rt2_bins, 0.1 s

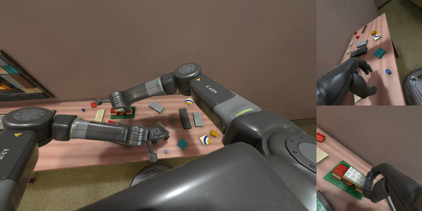R 508 15 81, -2 0 -100, 96 -29 -2, 27, tips 15 25 124, 24 67 125, 6 67 125, -10 43 56, -22 42 51. L 250 -105 52, 0 0 -100, -21 98 0, 43, tips 15 -18 125, 24 -76 125, 7 -76 126, -10 -40 66, -22 -39 60. Base. Head -20 54. Camera 60 -25 664, 55 -20 -81, -34 -94 0

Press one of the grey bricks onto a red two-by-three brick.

0 128 128 128 128 128 128 179 128 128 128 128 128 128 128 128 128 128 128 128 128 128 128 128 128 128 128 128 128 141 128 128 128 128 128 128 128 128 128 128 128 128 128 128 128 128 128 128 128 128
